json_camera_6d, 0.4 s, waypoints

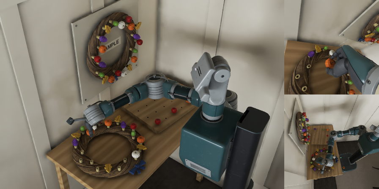R -248 173 1649, -1 77 64, -30 -61 73, 21, tips 15 21 124, 15 71 125, 7 45 65, -10 42 58, -22 41 53. Base. Camera 1317, 0 -78 -62
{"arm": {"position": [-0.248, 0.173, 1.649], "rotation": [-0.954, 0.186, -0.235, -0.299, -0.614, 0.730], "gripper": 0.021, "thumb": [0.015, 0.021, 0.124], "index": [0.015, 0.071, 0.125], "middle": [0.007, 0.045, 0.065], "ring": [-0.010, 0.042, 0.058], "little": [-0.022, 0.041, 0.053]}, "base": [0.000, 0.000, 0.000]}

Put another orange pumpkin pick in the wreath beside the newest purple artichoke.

{"arm": {"position": [-0.295, 0.200, 1.630], "rotation": [-0.964, 0.162, -0.213, -0.267, -0.626, 0.733], "gripper": 0.006, "thumb": [0.015, 0.027, 0.123], "index": [0.015, 0.065, 0.124], "middle": [0.007, 0.045, 0.065], "ring": [-0.010, 0.042, 0.058], "little": [-0.021, 0.040, 0.054]}, "base": [0.000, 0.000, 0.000]}
